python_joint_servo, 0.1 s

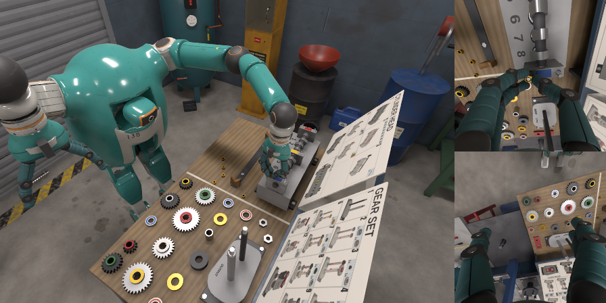R joints 125 85 -84 96 -62 107 131, 418 -319 1205, 0 1 -100, 0 100 1, 126, tips 0 -75 146, 12 74 147, -12 74 147. L joints 107 40 -96 50 -68 82 30, 623 182 977, -1 -1 -100, 100 2 -1, 2, tips 0 10 145, 12 -9 146, -12 -8 146. Torso joints 472. Base. Camera 901 -341 1629, -49 53 -70, 73 69 1
right.servo_j([2.184, 1.484, -1.463, 1.671, -1.083, 1.867, 2.278])
right.gripper.move(0.126)
right.move_thumb(0.000, -0.075, 0.146)
right.move_index(0.012, 0.074, 0.147)
right.move_middle(-0.012, 0.074, 0.147)
left.servo_j([1.862, 0.698, -1.682, 0.867, -1.183, 1.437, 0.527])
left.gripper.move(0.002)
left.move_thumb(0.000, 0.010, 0.145)
left.move_index(0.012, -0.009, 0.146)
left.move_middle(-0.012, -0.008, 0.146)
torso.move(0.472)
base.move(0.000, 0.000, 0.000)

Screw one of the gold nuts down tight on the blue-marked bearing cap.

right.servo_j([2.194, 1.488, -1.458, 1.672, -1.082, 1.874, 2.282])
left.servo_j([1.874, 0.702, -1.680, 0.871, -1.185, 1.445, 0.017])
left.gripper.move(0.000)
left.move_thumb(0.000, 0.002, 0.142)
left.move_index(0.012, -0.004, 0.144)
left.move_middle(-0.012, -0.002, 0.144)
torso.move(0.470)
